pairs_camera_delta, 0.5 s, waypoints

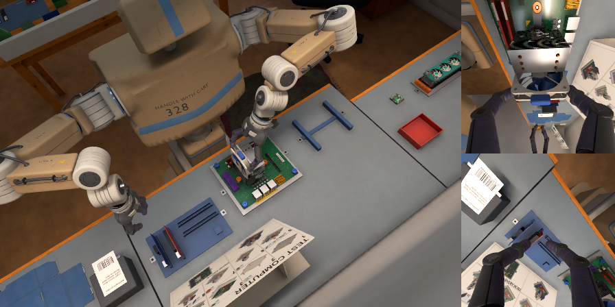R -268 196 915, 8 47 88, 20 -87 44, 24, tips 0 -21 146, 0 20 147. L 34 7 972, -31 65 69, 55 72 -43, 84, tips 0 54 146, 0 -47 146. Base. Camera 1866, -8 -47 -88

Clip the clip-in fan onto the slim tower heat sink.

R: position x=+0 y=+0 z=+0 rotation rx=-0.3 ry=+0.4 rz=-0.4 grip=-1 thumb thumb_x=+0 thumb_y=+0 thumb_z=+0 index index_x=+0 index_y=+0 index_z=+0 | L: position x=+2 y=+11 z=+21 rotation rx=-0.2 ry=-0.1 rz=-0.4 grip=-15 thumb thumb_x=+0 thumb_y=-49 thumb_z=-10 index index_x=+0 index_y=+66 index_z=-29 | base forward=+1 left=-1 turn_left=+0.0
